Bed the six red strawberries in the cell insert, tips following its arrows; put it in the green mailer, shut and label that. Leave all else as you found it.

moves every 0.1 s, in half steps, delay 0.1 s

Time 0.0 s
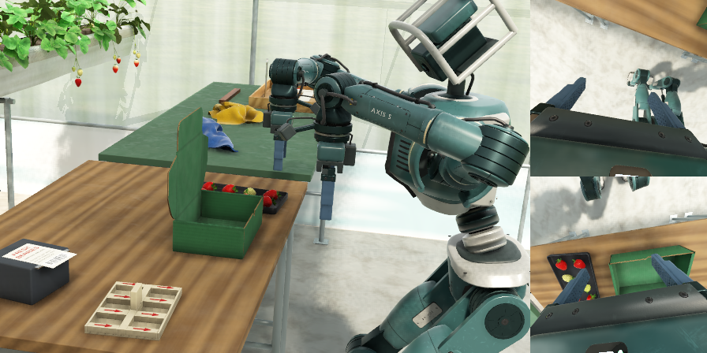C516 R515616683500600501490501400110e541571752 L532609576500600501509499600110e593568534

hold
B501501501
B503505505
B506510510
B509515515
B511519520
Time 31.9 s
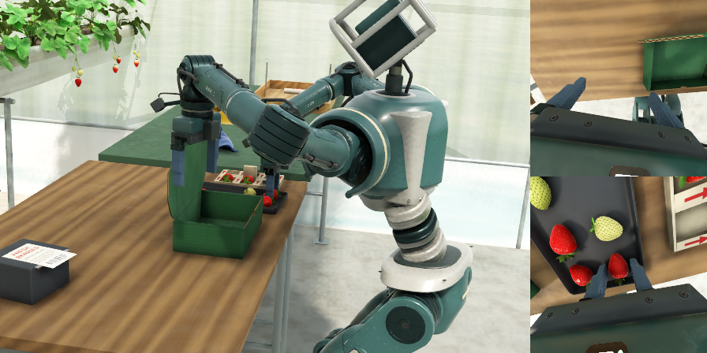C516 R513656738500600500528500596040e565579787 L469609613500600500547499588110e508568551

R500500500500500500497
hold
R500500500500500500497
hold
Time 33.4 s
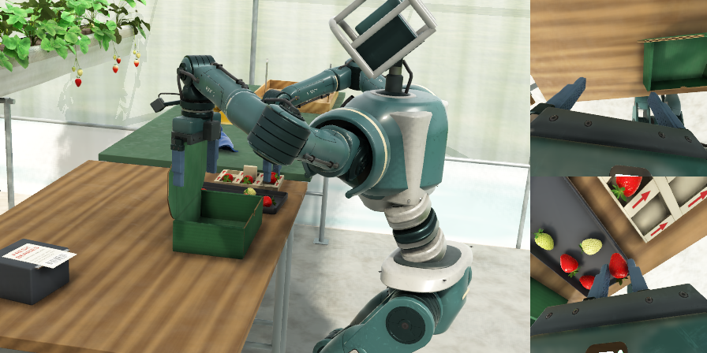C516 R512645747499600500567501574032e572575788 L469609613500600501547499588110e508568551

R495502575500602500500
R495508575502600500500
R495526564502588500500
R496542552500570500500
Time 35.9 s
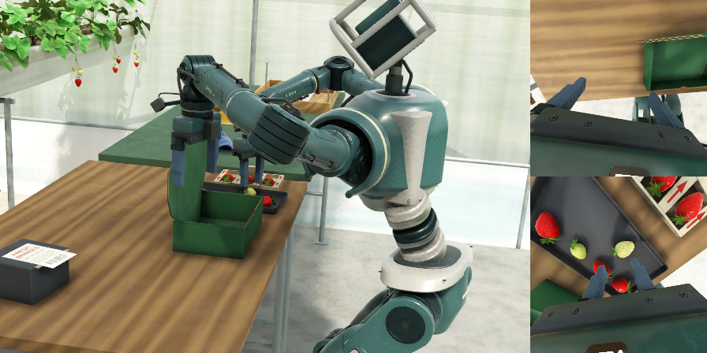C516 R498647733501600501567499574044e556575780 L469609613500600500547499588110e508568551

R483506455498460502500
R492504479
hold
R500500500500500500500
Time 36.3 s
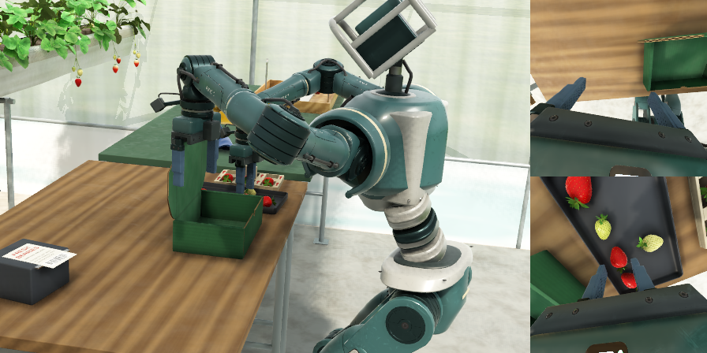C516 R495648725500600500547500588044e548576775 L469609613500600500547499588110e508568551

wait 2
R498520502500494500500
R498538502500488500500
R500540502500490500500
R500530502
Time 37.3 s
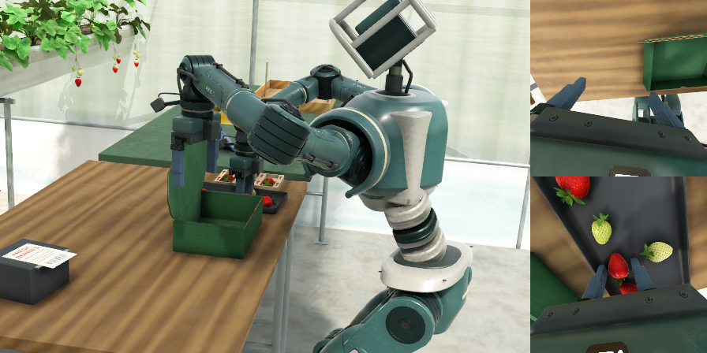C516 R494656726500600500542500591044e547580775 L469609613500600501547499588110e508568551

R500500500500500500496
hold
R500500500500500500497
hold
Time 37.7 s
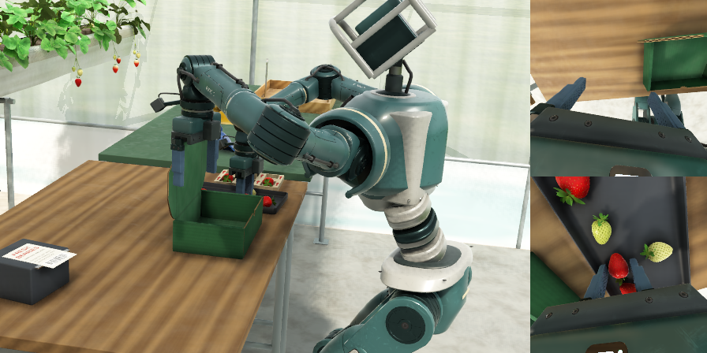C516 R494656726500600500542500591037e547580775 L469609613500600501547499588110e508568551

R500500500500500500497
hold
R500500500500500500497
hold
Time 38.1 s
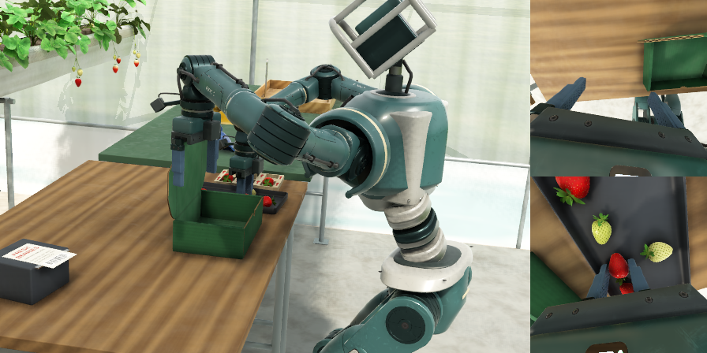C516 R494656726500600500541500591033e547580775 L469609613500600500547499588110e508568551

hold
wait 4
R502464502
R505424505e517458505
R507390507e525442505
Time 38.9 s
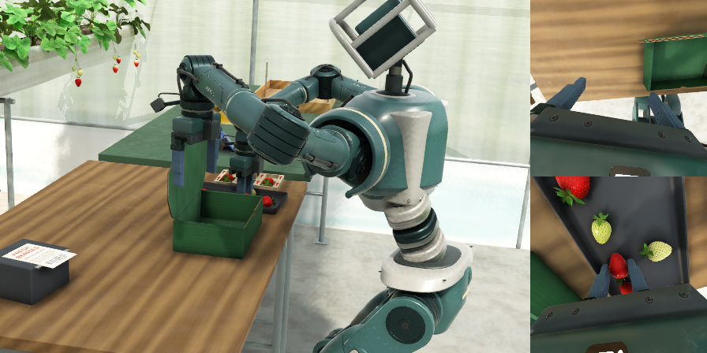C516 R495651726500600500541500591031e548576775 L469609614501600500547499588110e508568551

R512378510500498500500e532440506
R534390516500492498500
R560414525500486498500
R587460540500482500500
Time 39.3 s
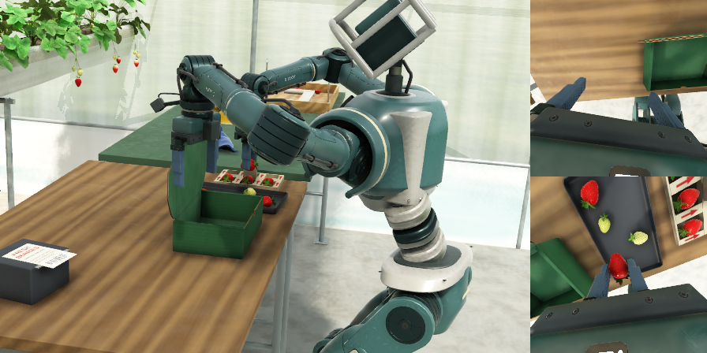C516 R498630728500600500539500592031e554567777 L469609613501600501547499588110e508568551

R598502554500488500500
R569530578500522498500
R524538597500558498500
R488534611500582498500e549522523
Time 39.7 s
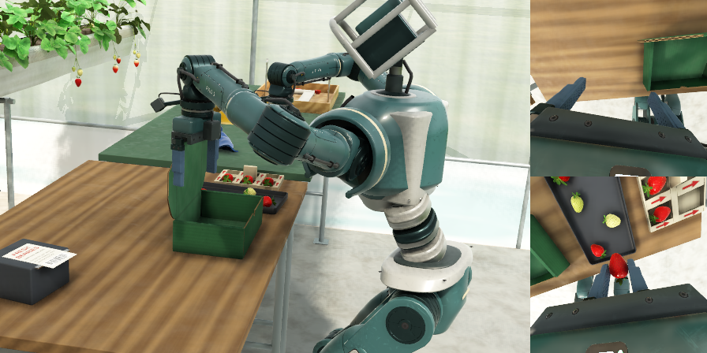C516 R516627739499600500537500593031e573568787 L469609613500600501547499588110e508568551

R468522615500590500500e527512511
R458510618502590500500e511504504
R458502618502588500500
R457496623502588500500
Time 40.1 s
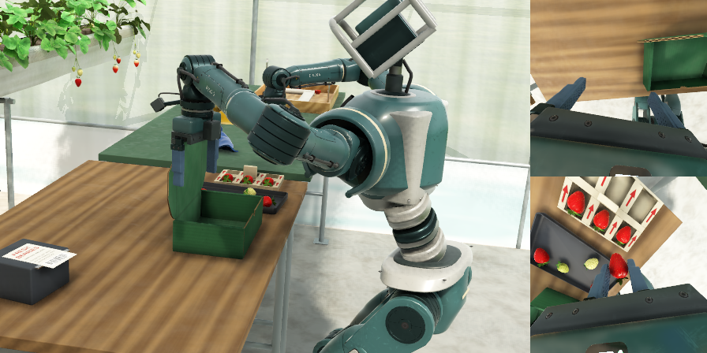C516 R511632763500600499584500554031e580572790 L469609613500600501547499588110e508568551

R458500618500586500500
R462526593500570500500
R468556564502552500500
R477586527502530500500
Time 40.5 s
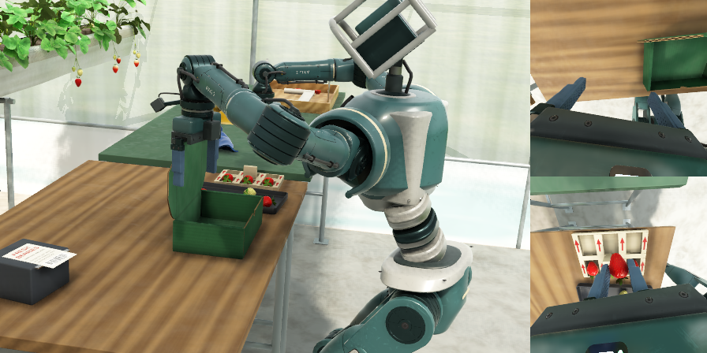C516 R503633786500600499600500496031e577574790 L469609613500600501547499588110e508568551

R487602496
R493586487502500502500
R496552489
R497524495
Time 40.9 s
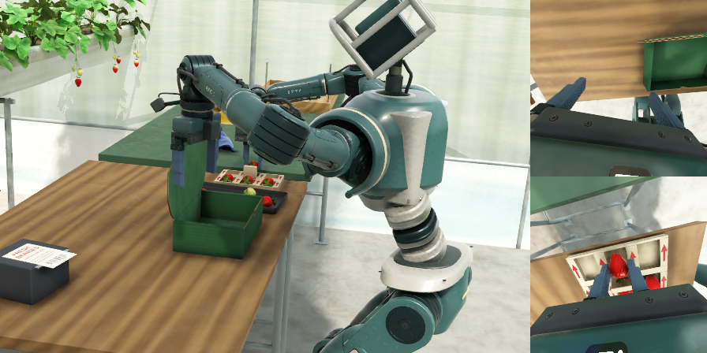C516 R499651789500600500599500483031e572581790 L469609614500600500547499588110e508568551

R497510496
hold
hold
hold
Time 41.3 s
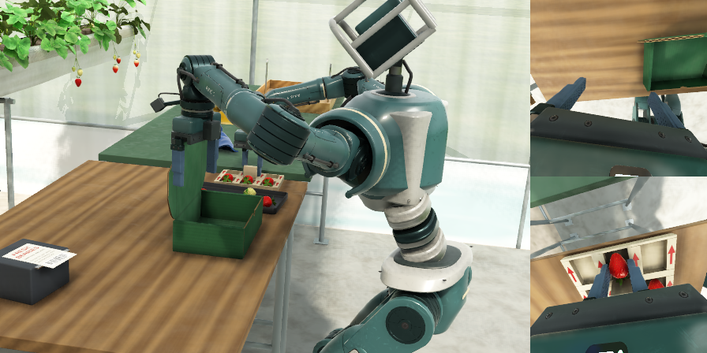C516 R499655788500600500599500483031e571583789 L469609613500600500547499588110e508568551

R500500500500500500513
hold
hold
hold
R502482500
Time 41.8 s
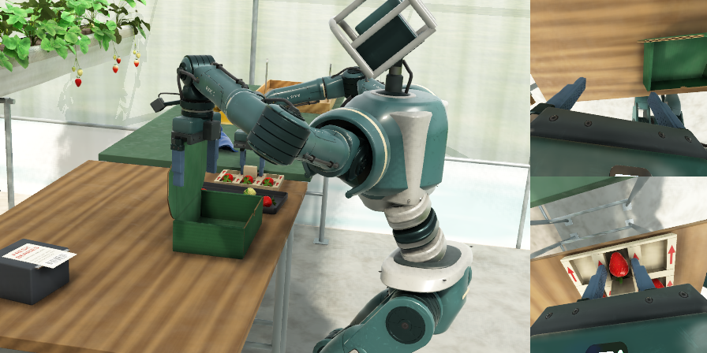C516 R499655788500600500599500483044e571583789 L469609613500600500547499588110e508568551

R500448500e504472497
R489430484500494500500
R470434453500486500500
R454454422500478500500
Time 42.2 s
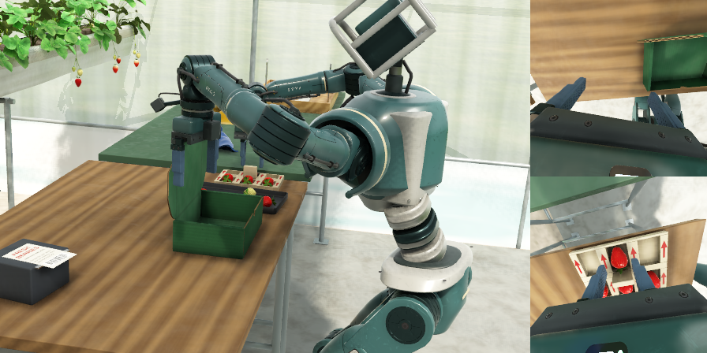C516 R498646787500600500599500485044e572578789 L469609613500600500547499588110e508568551

R442480404500472500500
R438496394500468498500
R435502391500468500500
R435500391498468500500
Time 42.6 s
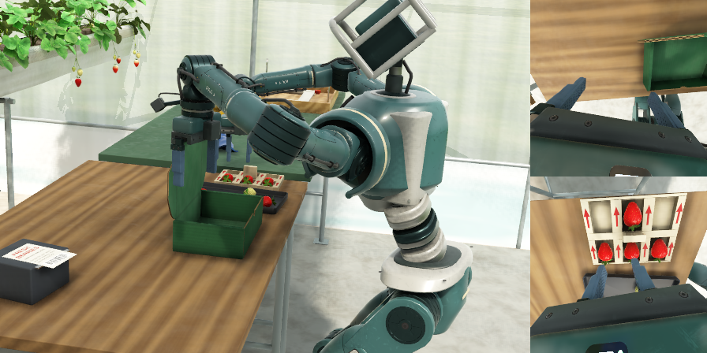C516 R487640768500600500600500504044e559576782 L469609613500600500547499588110e508568551

R435500391498468500500
R436502393500468500500e425500429
R436506393500468502500
R450518414500476502500
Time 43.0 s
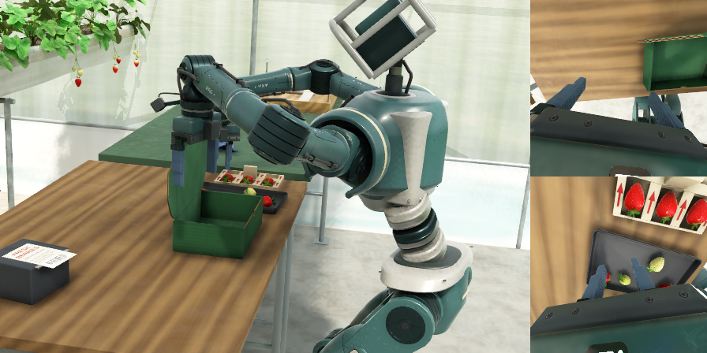C516 R473640745501600500596499527044e542576770 L469609613500600500547499588110e508568551

R472542451500486500500
R488544482
R497526496
R498506500498500502500
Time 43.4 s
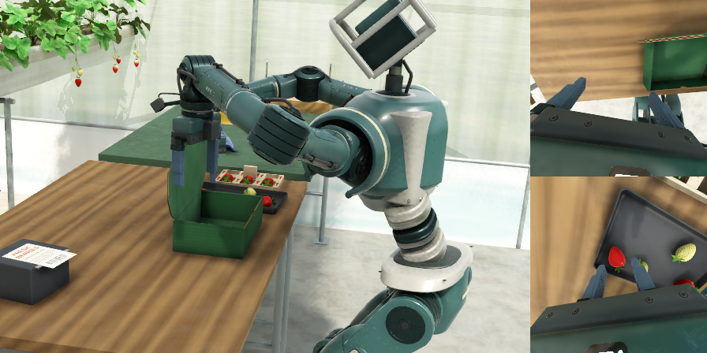C516 R466647733501600500592499539044e534580760 L469609613500600500547499588110e508568551

hold
hold
hold
R498518498500496500500
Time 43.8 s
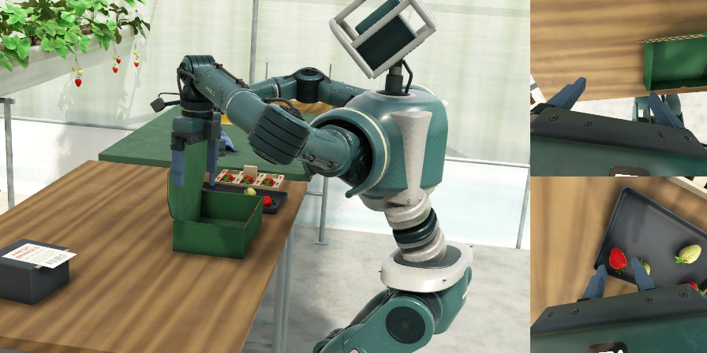C516 R465648733500600500592500539044e534581760 L469609613500600500547499588110e508568551

R496536499500494500500
R498540498
R498530500
R500516500
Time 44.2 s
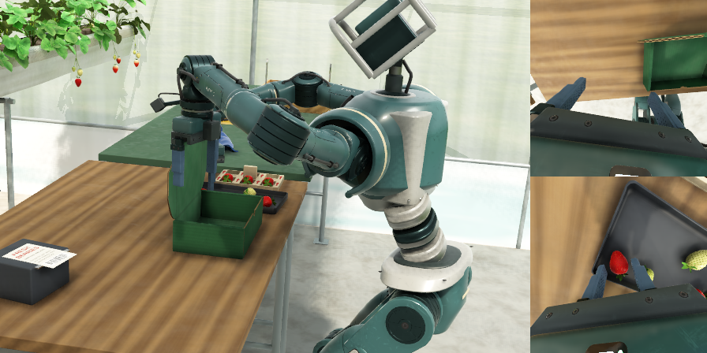C516 R465653733500600499591500541044e533584760 L469609613500600500547499588110e508568551

R500506500
hold
R500500500500500500497
R500500500500500500496
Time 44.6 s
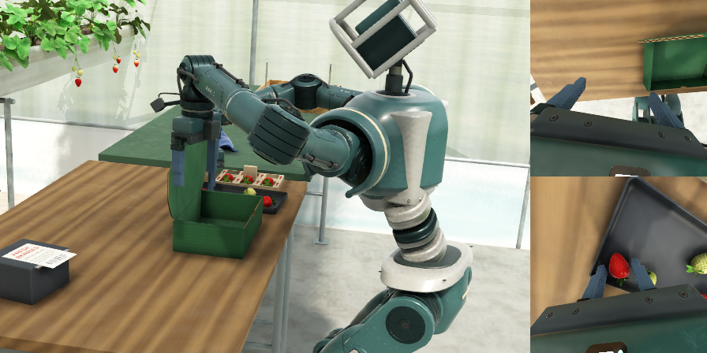C516 R465656733500600500591500541044e533585759 L469609613500600501547499588110e508568551

hold
R500500500500500500497
hold
R500500500500500500497
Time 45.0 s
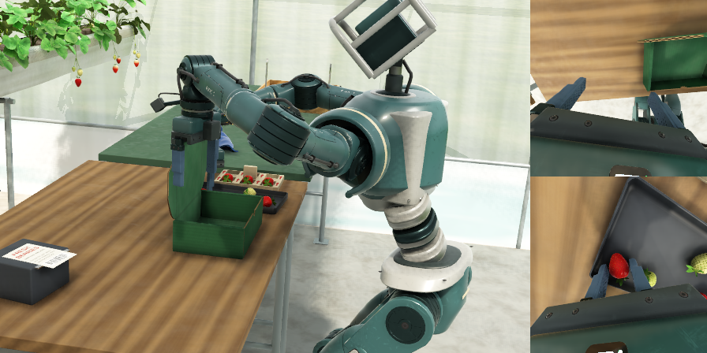C516 R465656733500600500591500541037e533585759 L469609613500600500547499588110e508568551

hold
R500500500500500500497
hold
hold
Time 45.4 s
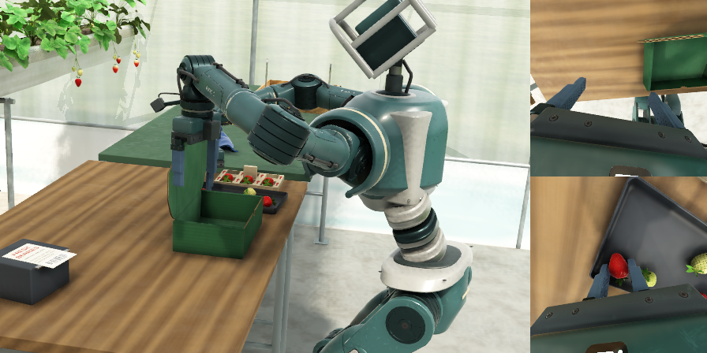C516 R465656733500600500591500541032e533585759 L469609613500600500547499588110e508568551

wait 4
R502470508500502500500
R506442521500506500500
R517440556500516500500
R528462588500526500500
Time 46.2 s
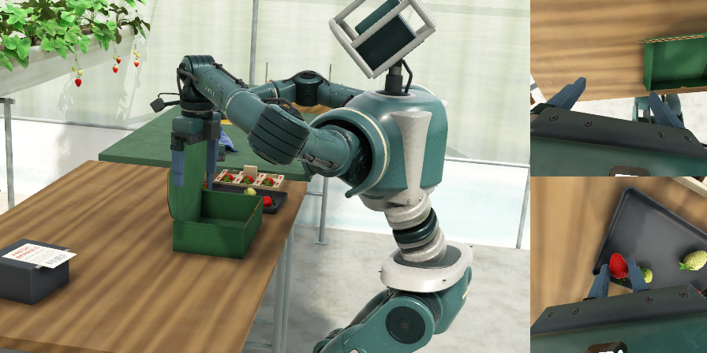C516 R465650735500600500592500540032e534582761 L469609613501600501547499588110e508568551

R535482613500532500500
R538494617500534500500
R538500617500534500500
R538500617502534498500
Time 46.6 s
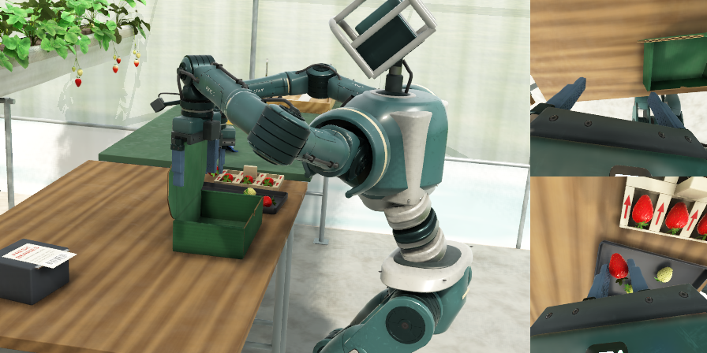C516 R472645756499600500598501519032e545579772 L469609613500600501547499588110e508568551

R538500617502534498500
R537506613500534500500
R531526596500528500500
R525544575500522500500e517518515
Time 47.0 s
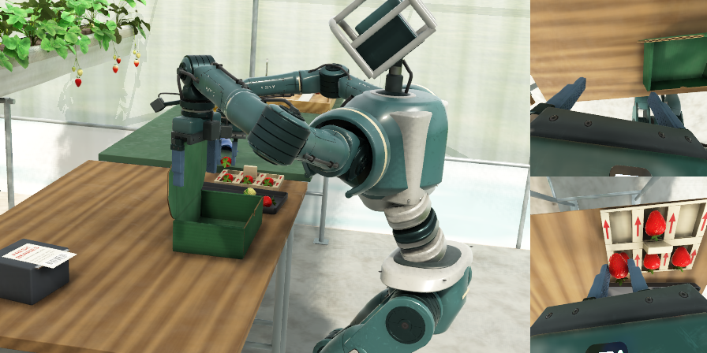C516 R480645780500600500600500494032e554580781 L469609613500600501547499588110e508568551

R512546540502512500500
R503536514
R500522500
R500508498500500500500
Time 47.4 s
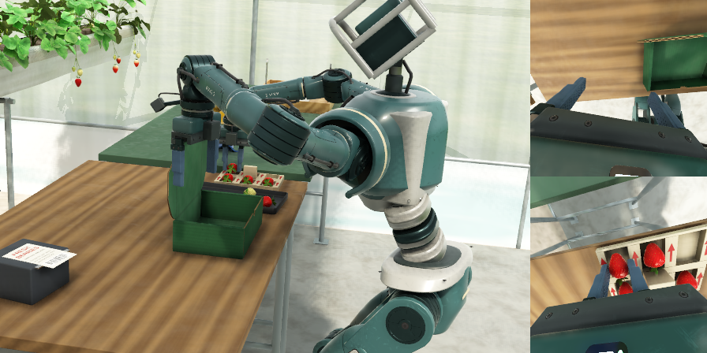C516 R484654790500600500599500484032e556585782 L469609613500600501547499588110e508568551

hold
hold
hold
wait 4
R500500498500500500512
